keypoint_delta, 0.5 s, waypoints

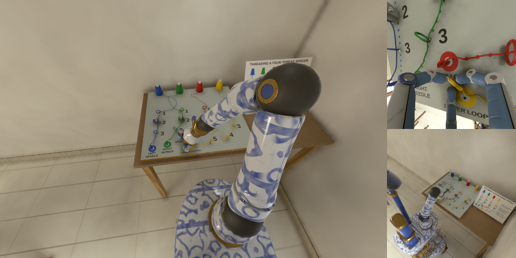R -48 642 423, -40 89 23, 77 46 -44, 21, tips 0 -19 132, 16 9 132, -16 9 132. Base. Head -6 51. Camera 1427, 0 78 62, 100 0 0

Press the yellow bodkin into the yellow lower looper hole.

R500502500508503495492494504t500504499i496498499m504498499 B500500499 E501500
